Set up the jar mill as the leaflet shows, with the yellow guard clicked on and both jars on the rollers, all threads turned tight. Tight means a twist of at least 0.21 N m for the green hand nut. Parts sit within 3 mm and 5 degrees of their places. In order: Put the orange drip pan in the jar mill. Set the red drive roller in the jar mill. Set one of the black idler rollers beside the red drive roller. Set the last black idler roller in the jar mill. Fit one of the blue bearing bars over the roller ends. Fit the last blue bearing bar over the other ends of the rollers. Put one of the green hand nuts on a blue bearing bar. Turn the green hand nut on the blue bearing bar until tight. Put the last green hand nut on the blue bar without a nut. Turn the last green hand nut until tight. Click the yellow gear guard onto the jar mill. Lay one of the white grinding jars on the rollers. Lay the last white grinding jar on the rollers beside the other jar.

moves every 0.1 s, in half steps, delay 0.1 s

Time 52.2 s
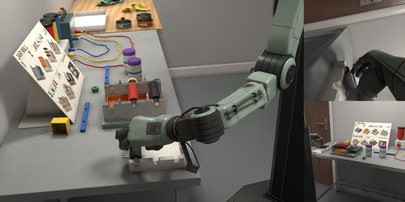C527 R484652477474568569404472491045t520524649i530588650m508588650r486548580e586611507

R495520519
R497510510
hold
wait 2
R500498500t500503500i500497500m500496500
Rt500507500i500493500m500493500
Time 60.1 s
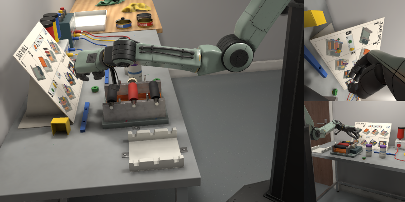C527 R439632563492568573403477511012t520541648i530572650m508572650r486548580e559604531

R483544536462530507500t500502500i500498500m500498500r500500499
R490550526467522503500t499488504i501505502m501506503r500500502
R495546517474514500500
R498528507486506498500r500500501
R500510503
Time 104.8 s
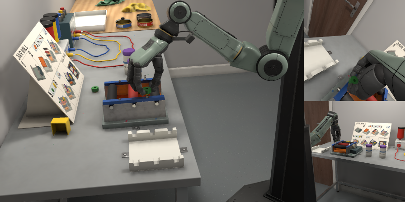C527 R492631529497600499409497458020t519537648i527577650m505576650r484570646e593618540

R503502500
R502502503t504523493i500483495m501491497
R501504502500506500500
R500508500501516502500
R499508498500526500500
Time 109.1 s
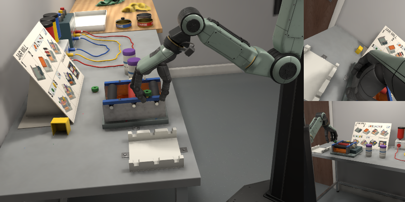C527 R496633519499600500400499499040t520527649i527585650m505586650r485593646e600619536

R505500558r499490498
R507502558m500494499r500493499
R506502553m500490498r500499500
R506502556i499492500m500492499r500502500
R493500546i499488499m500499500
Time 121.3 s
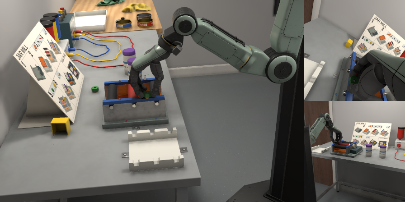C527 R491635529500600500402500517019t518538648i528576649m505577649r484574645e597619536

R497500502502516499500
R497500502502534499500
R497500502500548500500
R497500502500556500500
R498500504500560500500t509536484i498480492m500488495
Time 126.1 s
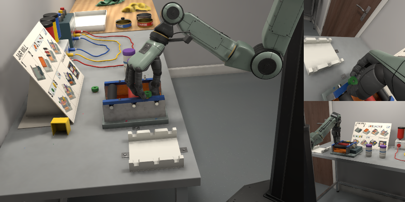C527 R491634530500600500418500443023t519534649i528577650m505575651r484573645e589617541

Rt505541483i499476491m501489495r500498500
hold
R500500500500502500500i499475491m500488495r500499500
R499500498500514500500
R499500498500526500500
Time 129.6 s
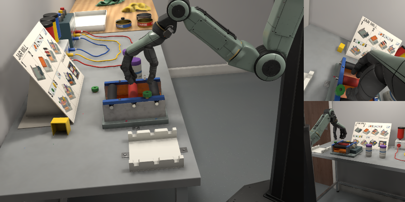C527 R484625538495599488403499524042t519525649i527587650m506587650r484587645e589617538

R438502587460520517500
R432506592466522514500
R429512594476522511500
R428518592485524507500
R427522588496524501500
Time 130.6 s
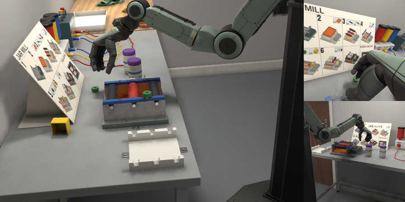C527 R446634585483595473421503561042t519525649i527587650m506587650r484587645e562604557

R455538540534516478500
R465540530530514479500
R472544522525510483500
R481542515515506490500
R491534507506504498500
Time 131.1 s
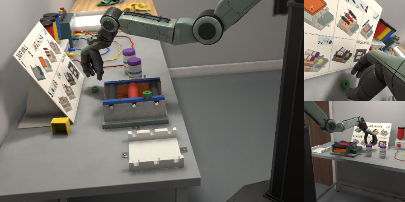C527 R436645596500600498429501570042t519525649i527587650m506587650r484587645e545591557

R498520501503502500500
hold
R500500497
hold
R499504498
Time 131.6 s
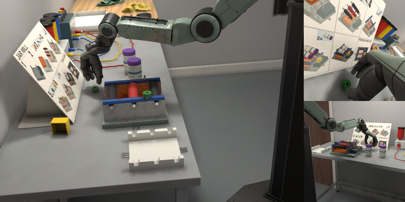C527 R435649597500600500430500571042t519525649i527587650m506587650r484587645e543589557

R499516498
R498528497501500502500
R498534497
R499534498
R500528500
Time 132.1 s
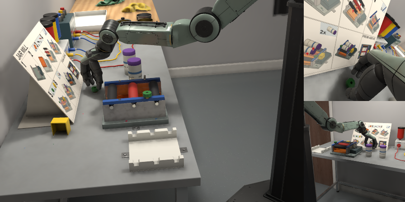C527 R434655596500600500430500571042t519525649i527587650m506587650r484587645e542588556

R500520500
R500510500
hold
hold
R500498500t500502500i500497500m500497500r500498500
Rt500506500i500494500m500494500r500495500
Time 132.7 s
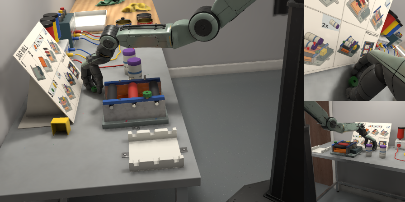C527 R434659596500600500430500571042t519525649i527587650m506587650r484587645e541588557

Rt500509500i500491500m500491500r500491500
Rt500511500i500490500m500490500r500490500
Rt500510500i500494500m500494500r500490500
Rt500499500i500498500m500499500r500495500
Rt501508497i500494498m500497498r500496500
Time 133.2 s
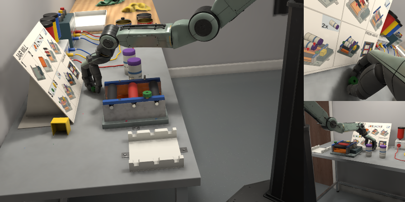C527 R434658596500600500430500571023t519534649i528577651m505577651r484574645e541588557

Rt502517494i499489496m500494497
Rt503525491i499486495m500492496
Rt502523493
R502496499500498500500t502519494i500488496m500492497r500499500
R502476499t501515496i500490497m501493498
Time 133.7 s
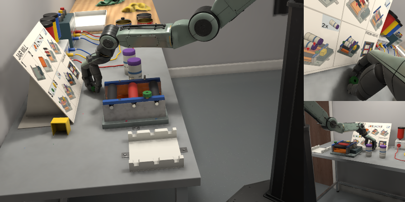C527 R434658596500600500430500571020t520536648i527575650m505577650r484571645e541588557

R504454499503496500500r500499500
R514442492512488499500
R522440483520482500500t501517495i499490497
R531442475527478499500t502521494i499488496m500491497
R542448469530476497500t502523493i499486496
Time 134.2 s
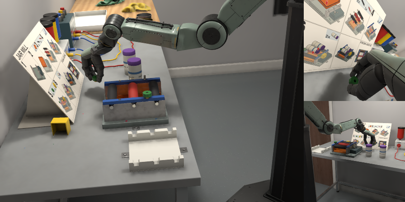C527 R438645594499599511423492563021t520536648i528575650m505577650r484570645e547594554

R550454466533474494500
R559456461531472494500
R568458457524470491500m501490496
R578462454514466489500
R585464453503464488500
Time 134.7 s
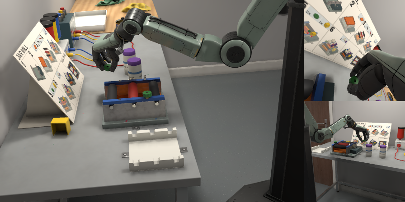C527 R454632585497593536409483537020t520537648i528575650m505577650r484570645e565607545

R588468454490464487500
R588476456476464486500
R586484460464464487500
R580496463460466488500
R569508468464472490500
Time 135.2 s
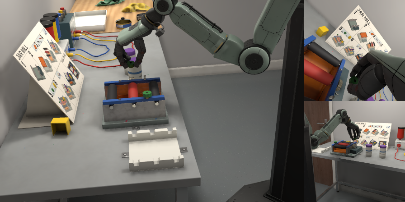C527 R478625572496598518400495505020t520537648i528575650m505577650r484570645e581614546

R550520476477480493500
R530526484489488496500
R513516490t501521493
Rt500514496i499490497m501492497
hold
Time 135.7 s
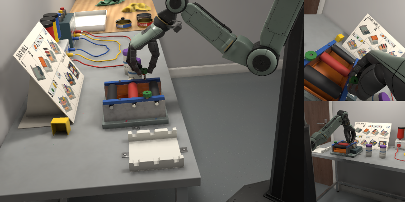C527 R488629566498600504400498492020t519537648i528575650m505577650r484570645e588616547

hold
R501504504496500501500
R501506504494498502500
R504508502
R504506502
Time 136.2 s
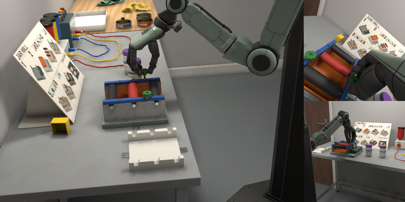C527 R488630567497600501400497491021t519536648i528575650m505577650r484570645e588617547

R501504502
R498502501
R496502501
Ri499491497
R498504497t502517495i499490497
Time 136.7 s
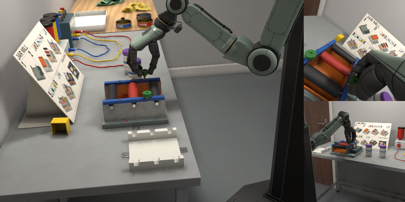C527 R488631567497600501400497491021t519536648i528575650m505577650r484570645e589617548

R499504496t502519494i499489496m500491496
R502504496t502522493i499488496
R503504498t502523492i499487495m501490496
R504504499i499487496
R503504500500502500500
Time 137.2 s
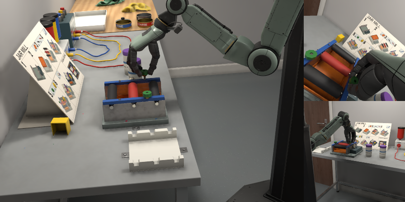C527 R488631567497600501400497491020t519536648i528574650m505576650r484570645e589617547

R500504503500508500500
R498508501500516500500t502515496i499490497m500492497
R497508500500524500500t501514496
R497506500500532500500i499490497
R498502501500536500500t501518495i499489497m501492497
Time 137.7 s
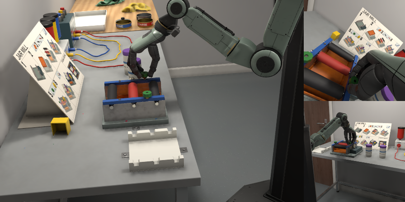C527 R488633567498600501400498506020t520536648i528575650m505576650r484570645e591617546

R500502500501534502500t501521494i499488496m501491497
R500504500503530500500t501523492i499486495m501491496
R498504501502524499500
R500502503500514500500
Rt501523493i499487496
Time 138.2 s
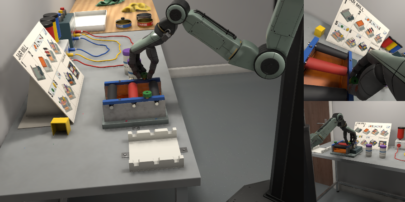C527 R487634567498600502406497533020t520536648i527574650m505576650r484570645e592618543

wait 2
R501500502t501517495i499490497m501493498
Rt500506498i500497499m500498499
R500500503t500499500i500500499m500500499
Ri500501500m500501500r500501500
Rt500499500r500502500
Ri500501500m500501500r500502500
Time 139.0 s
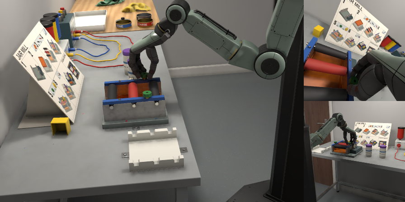C527 R487634567498600502406497534025t520534648i527577650m505578650r484571645e593618543

Rt500498500i500502500m500503500r500504500
Rt499494500i500508500m500506500r500508500
R515500506498500497500t499491500i500510500m500507500r500513500
R537498514496500495500t500494500i500506500r500511500
R541498529t500498500
R531500542499500498500t500501500
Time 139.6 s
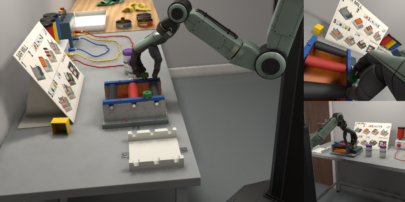C527 R491634569499600501406499534043t519526648i528590650m505585650r484584645e594618543

R505500539i499492499
R477498526
R458500508i500499500
R450500491i500501500
R458500472
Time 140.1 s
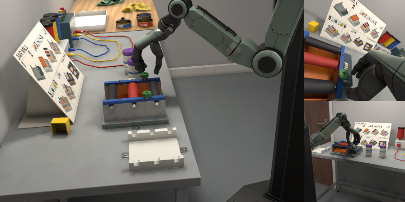C527 R490634576500600500406500534040t519526648i527584650m505586650r484586645e591617546

R473498455
R481498446
R479498440t508505500
R486500437t510510500
R503502439t505509500
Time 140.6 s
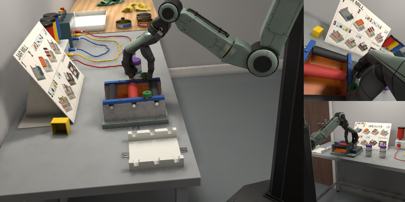C527 R482633565500600500406500534046t517521649i527586650m505586650r484586645e586616544

R526500452t500502500
R541498471t498499500
R536500500
R522500528
R519502546
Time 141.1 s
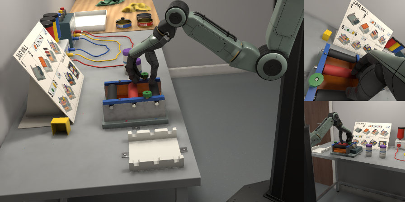C527 R488633555499600500406499534039t520527649i527586650m505586650r484590646e593618540

R522502554r499492499
R525500551r500490499
R525502551m499493498r500495499
R524502550m499490498r500501500
R524502553i499491499r500502500
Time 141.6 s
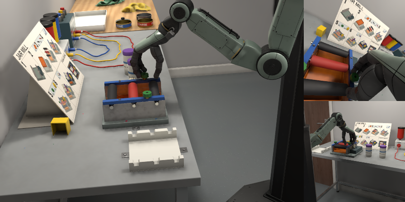C527 R492633567499600500406499533045t520527649i528593651m505589650r484584645e595618543

R506502543i499489499m500499500
R479500529i500495499m500502500
R458500508i500501500
R449498490
R458498472
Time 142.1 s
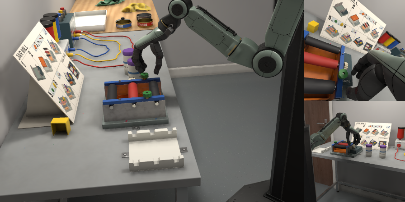C527 R490634576500600500406500534039t520527649i527584649m505586649r484586645e591617546

R474500457
R481500446
R479498440t508504500
R485500438t510510500
R504502441
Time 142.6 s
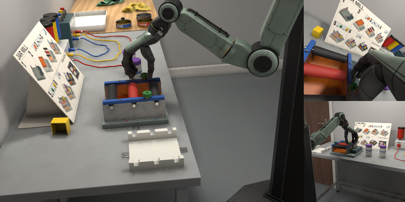C527 R482633565500600500406500534045t517521649i527586650m505586649r484586645e586616544

R527500453t500502500
R539498469t498499500
R534498498
R522500528
R520504548
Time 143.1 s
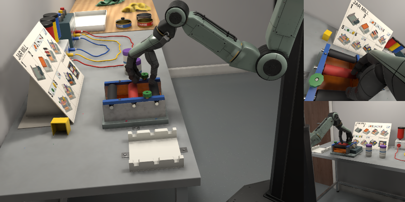C527 R488633555499600500406499534040t520527649i527586650m505586649r484589646e592618540

R522504554r499493499
R525500551r499491499
R525502551m500493499
R524502550m500490499r500500501
R524502553i498491499r500502500
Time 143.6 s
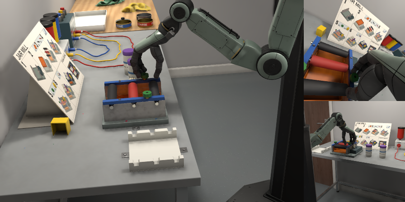C527 R492633567499600500406499533045t519527649i529593651m505589650r483585645e595618543

R506502543i499489499m500499500
R479500529m500502500
R458500508i501500500
R449500490i500502500
R458500472
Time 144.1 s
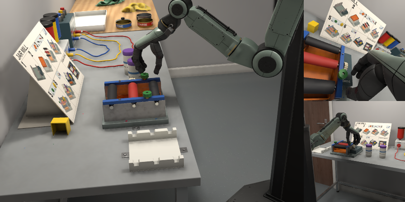C527 R490634576500600500406500534039t519527649i527583650m505585650r483586645e591617546

R474498457
R481498446
R480498442t508505500
R486498440t510510500
R503500439t505508499
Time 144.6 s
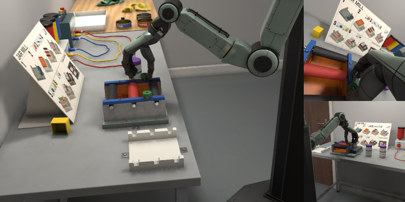C527 R482633565500600500406500534045t517521649i527585650m505586650r483587645e586616544

R526500452t500501500
R538498470t498499500
R536500500
R525502529
R519504546r500497500
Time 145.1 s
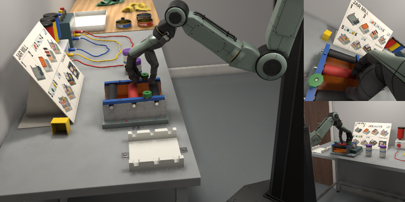C527 R488633555499600500406499534039t520527649i527585650m505586650r484589645e592618540

R521504552r500493500
R525504551r500492499
R525504551m499493499
R524502550m500490498r499500500
R524502553i499492499r500501500
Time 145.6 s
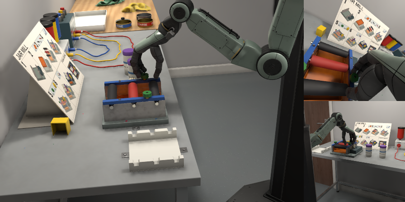C527 R492633567499600500406499533045t520527649i528593651m505589651r484585645e595618543

R506502543i499489499m500499500
R479500529i500495500m500502500
R476500514i500500501
R487500506i500502500
hold
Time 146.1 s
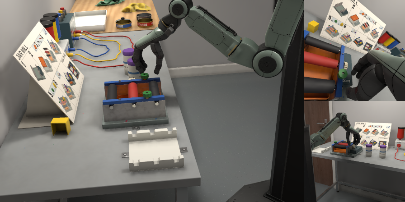C527 R491634577500600500406500534039t520527649i527584650m505585650r484586645e592618546

hold
hold
hold
R477502490
R457502478
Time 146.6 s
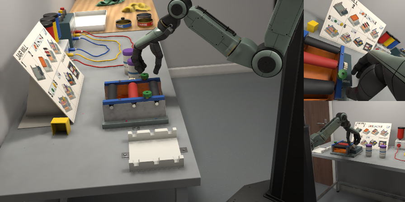C527 R491634577500600500406500534040t520527649i527586650m505586649r484586645e592617546

R459500464
R473500453
R480498445
R480498439t510508500
R490500439t509512499
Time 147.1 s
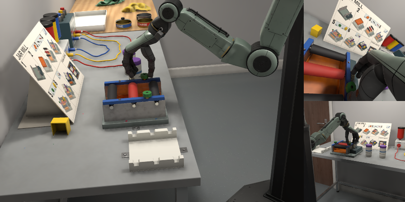C527 R483634567501600500406501534049t514517649i527586650m505586649r484586645e586616544

R511502443t503505499
R531500458t499500500
R540498476
R533500507
R522502534
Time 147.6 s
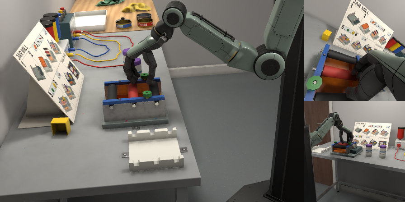C527 R487634554500600500406500534039t520528648i527586650m505586649r484586645e592618540

R520504551499502498500r499497500
R522504554r499493500
R525504551r499492500
R525504551m499492499
R525502551m500490499r500500499
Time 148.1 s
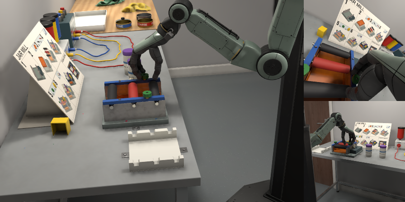C527 R491634565499600500406499533045t520527648i528588650m505593651r484586646e595618542

R520502551i499491499m500496499r500502500
R498502540i499489499m501500500
R473500524i500496500m500502500
R456500502i500501500
R449500484i500502500
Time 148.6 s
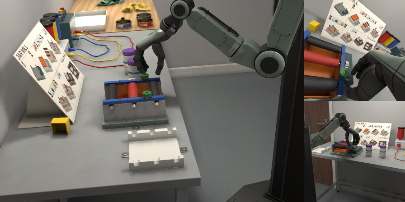C527 R492634576500600499406500534038t520527649i527583650m506585650r483586646e593618545

R461498467
R477498455
R480498445
R479498440t509507500
R490500439t508511499
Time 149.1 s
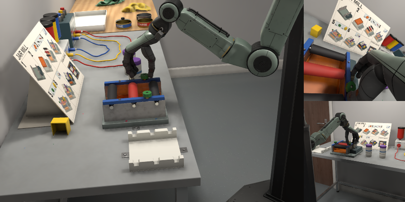C527 R483634567500600500406500534048t515518649i527585650m505586650r483586646e587616544

R510502441t502504500
R531500458t499500500
R541498478
R533500507
R520502532
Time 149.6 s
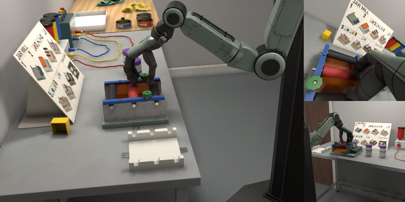C527 R487634554500600500406500534039t520527649i527585650m505586650r483587646e592618540

R518504549r500496499
R519504554t499500500r499492499
R505504545499500498500r500491499
R490504536500496497500m499493499r500495499
R486502521502474499500m499493499r500499500
